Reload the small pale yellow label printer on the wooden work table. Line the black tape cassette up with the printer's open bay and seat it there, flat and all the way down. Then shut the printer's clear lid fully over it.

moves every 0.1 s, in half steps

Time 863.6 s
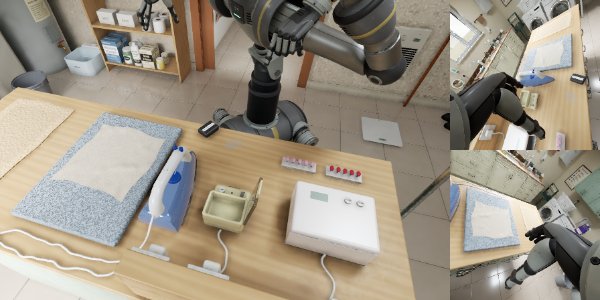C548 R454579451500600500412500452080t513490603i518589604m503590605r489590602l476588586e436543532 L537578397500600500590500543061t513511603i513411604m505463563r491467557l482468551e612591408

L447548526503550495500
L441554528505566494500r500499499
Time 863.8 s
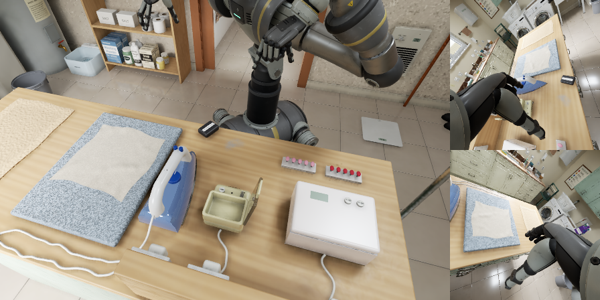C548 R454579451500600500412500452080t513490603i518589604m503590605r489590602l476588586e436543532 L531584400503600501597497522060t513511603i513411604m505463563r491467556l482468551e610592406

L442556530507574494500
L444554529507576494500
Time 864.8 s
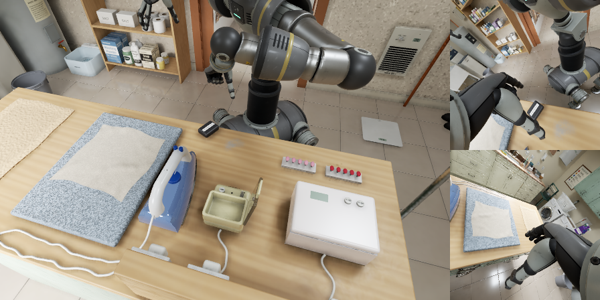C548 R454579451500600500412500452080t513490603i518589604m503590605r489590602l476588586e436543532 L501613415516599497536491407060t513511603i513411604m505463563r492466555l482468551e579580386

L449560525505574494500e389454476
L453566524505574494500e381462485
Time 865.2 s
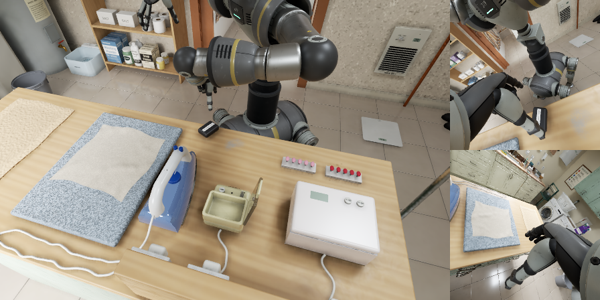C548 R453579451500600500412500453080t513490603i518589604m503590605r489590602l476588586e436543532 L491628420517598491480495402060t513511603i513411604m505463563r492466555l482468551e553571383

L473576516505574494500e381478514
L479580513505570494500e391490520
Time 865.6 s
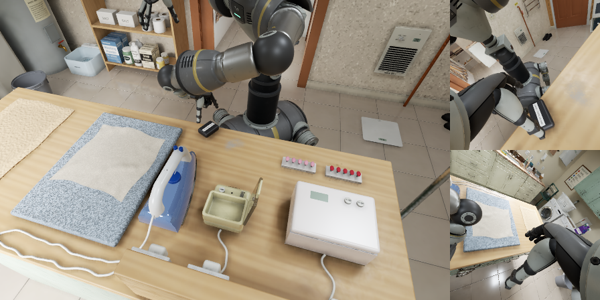C548 R454579451500600500412500452080t513490603i518589604m503590605r489590602l476588586e436542532 L487645422516598486435500424060t513511603i513411604m505463563r492466555l482468551e529570386

L496560501502522499500
L500536500
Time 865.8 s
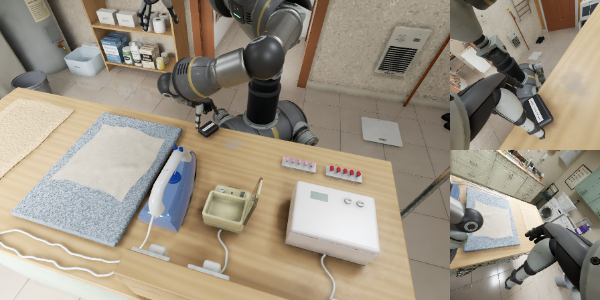C548 R453579451500600500412500452080t513490603i518589604m503590605r489590602l476588586e436543532 L487651422516598486431501427060t513511603i513411604m505463563r492466555l482468551e525573387

L502518501e492500502
L500510500e491490505
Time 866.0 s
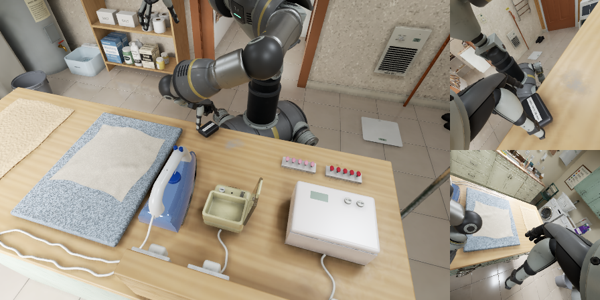C548 R454579451500600500412500452080t513490603i518589604m503590605r489590602l476588586e436543532 L487653423515598486431500427060t513511603i513411604m505463563r492466555l482468551e524573388

Le493488504
L500502500
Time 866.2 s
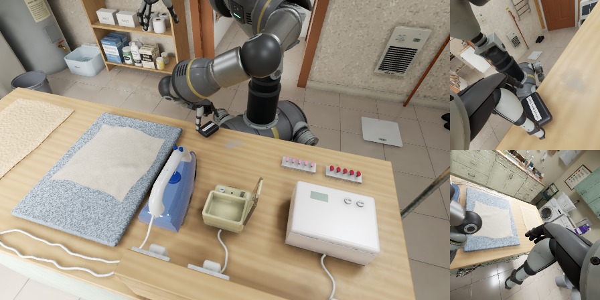C548 R454579451500600500412500452080t513490603i518589604m503590605r489590602l476588586e436543532 L487653422515598486432500427060t513511603i513411604m505463563r492466555l482468551e523572388

hold
L500500500
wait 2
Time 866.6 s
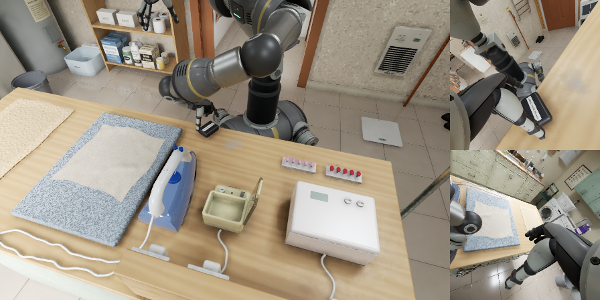C548 R454579451500600500412500452080t513490603i518589604m503590605r489590602l476588586e436543532 L487653422515598486432500427060t513511603i513411604m505463563r492466555l482468551e523572388

L500508500t500496501i500503501
L500522500498502501500t500493501i500507501
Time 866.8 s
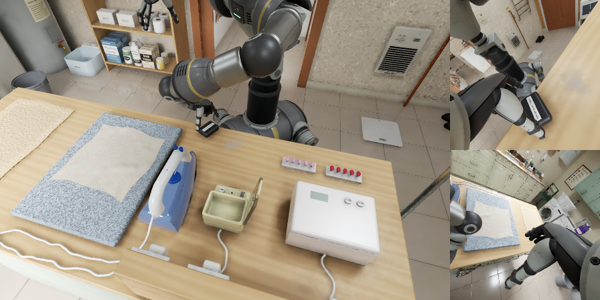C548 R454579451500600500412500452080t513490603i518589604m503590605r489590602l476588586e436543532 L487654422515598486432500427059t513510604i513412604m505463563r492466555l482468551e523572388

L499528498t500490501i500509501
L499524498t500494500
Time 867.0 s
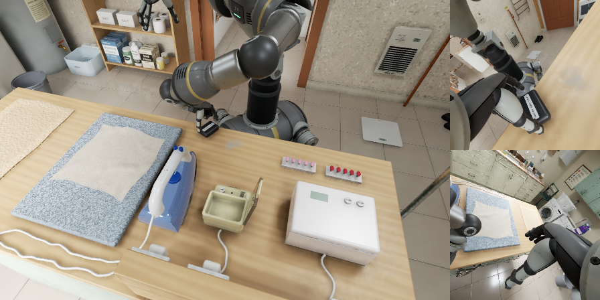C548 R454579451500600500412500452080t513490603i518589604m503590605r489590602l476588586e436543532 L487657422515598485431500428050t513504604i513418605m505463563r492466555l482468551e521573388

L500516500t500495500i500506500
Lt500499500i500503500
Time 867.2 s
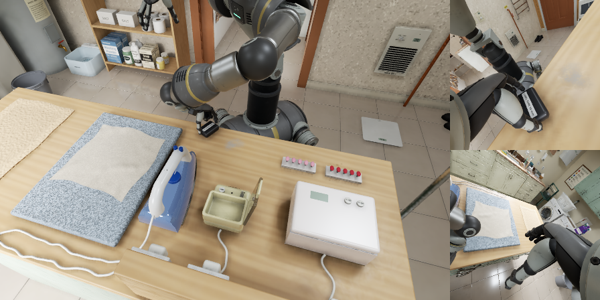C548 R454579451500600500412500452080t513490603i518589604m503590605r489590602l476588586e436543532 L487659422515598485431500428046t513501604i513421605m505463563r492466555l482468551e521574388

Lt500493501i500507501m500500499r500500499l500499499
Lt500485501i500513501m500500497r500500497l501500498
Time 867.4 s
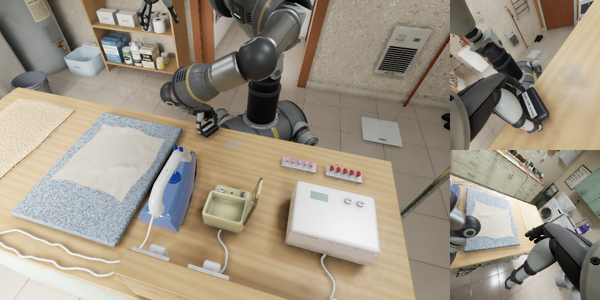C548 R454579451500600500412500452080t513490603i518589604m503590605r489590602l476588586e436543532 L487659422515598485431499428045t513501604i513422605m505463562r492466555l482467550e521574389

Lt500481501i501518501l501500498
Lm500500497l501500498
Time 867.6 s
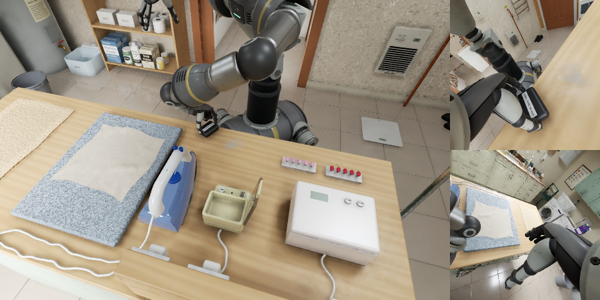C548 R454579451500600500412500452080t513490603i518589604m503590605r489590602l476588586e436543532 L487659422515598485431500428044t513500605i513423606m505463560r492466553l483468549e521574389

Lt500481500i501518500m500500497r500500498l501500498
L500488500500496500500r500500498l500500498
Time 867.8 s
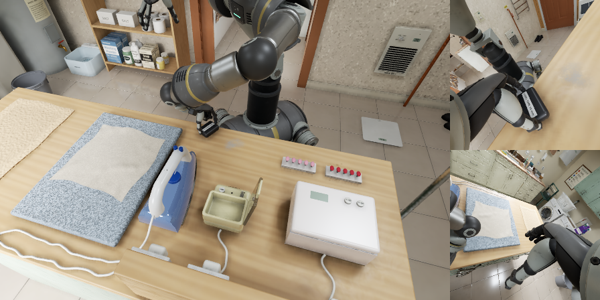C548 R454579451500600500412500452080t513490603i518589604m503590605r489590602l476588586e436543532 L487659422515598485431500427044t513500605i513423606m505463558r492466552l483467547e521574388

L500466500500492500500m500500497r500500498l500500498
L499446496501472502500
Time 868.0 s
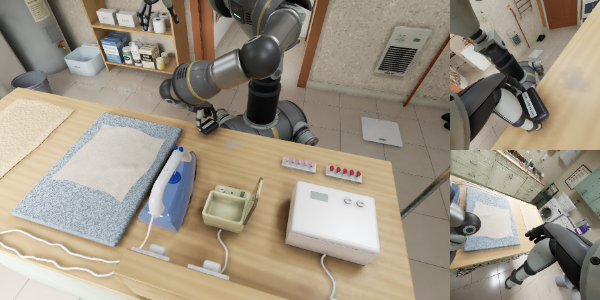C548 R453579451500600500412500452080t513490603i518589604m503590605r489590602l476588586e436543532 L487654422516598486435500424044t513500605i513423606m505463556r492466551l482467546e522573388

L500438492500444500500t501482500m500500498r500500498l500500498
L503442482500426500500m500500498r500500498
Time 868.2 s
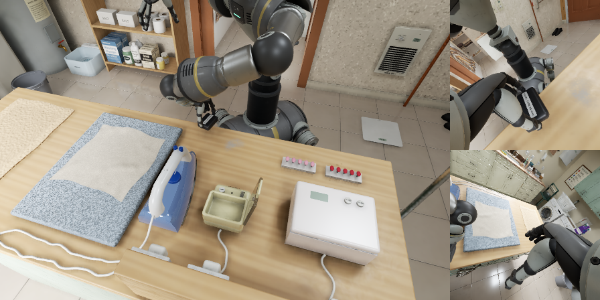C548 R454579451500600500412500452080t513490603i518589604m503590605r489590602l476588586e436543532 L487647421518598490455499411044t513500605i513423606m505463555r492466550l482467545e529570386

L503450476500422500500
L504460470500420500500
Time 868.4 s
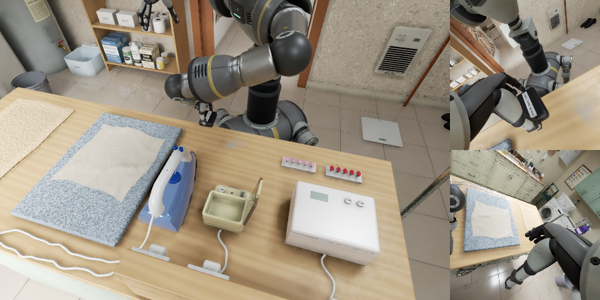C548 R454579451500600500412500452080t513490603i518589604m503590605r489590602l476588586e436543532 L487642418520598496484499401044t513500605i513423606m505463554r492466549l482467545e538569384

L506468463500420500500m500499498r500499499l500499499
L508476456500420500500
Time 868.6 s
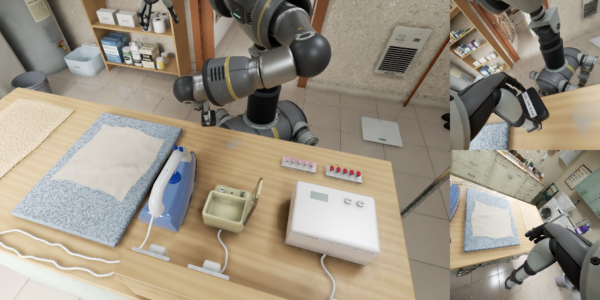C548 R454579451500600500412500452080t513490603i518589604m503590605r489590602l476588586e436543532 L488639414521598502514499401044t513500605i513423606m505463553r492466548l482467544e549569383

L509482452500422500500
L511488451500422500500
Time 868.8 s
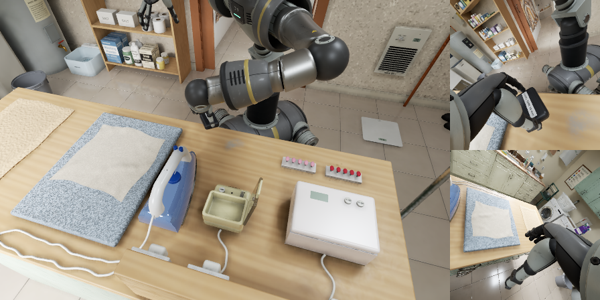C548 R454579451500600500412500452080t513490603i518589604m503590605r489590602l476588586e436543532 L489637409519598508542499409044t513500605i513423606m505462552r492466548l482466544e559571383

L511494451500422500500r500499499l500499499
L510498449500420500500
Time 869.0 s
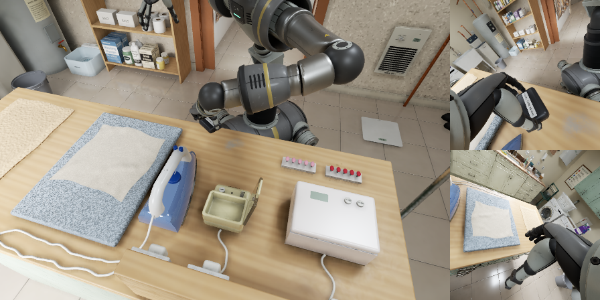C548 R454579451500600500412500452080t513490603i518589604m503590605r489590602l476588586e436543532 L490637404516598513567499426044t513500605i513423606m505462552r492465548l482466543e569574384

L510500449500420500500
L510500449500422500500
